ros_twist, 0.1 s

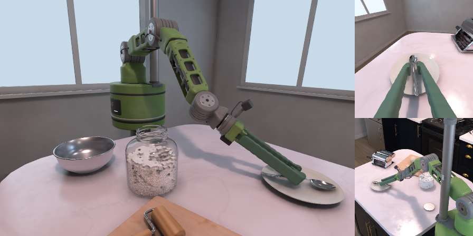R 68 931 41, -43 74 -52, 87 50 0, 23. Camera 643 1084 324, -63 -73 -26, -76 65 2

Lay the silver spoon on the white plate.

twist: {linear: {x: 0.000, y: 0.000, z: 0.000}, angular: {x: 0.00, y: 0.00, z: 0.00}}
gripper: {position: 0.030}
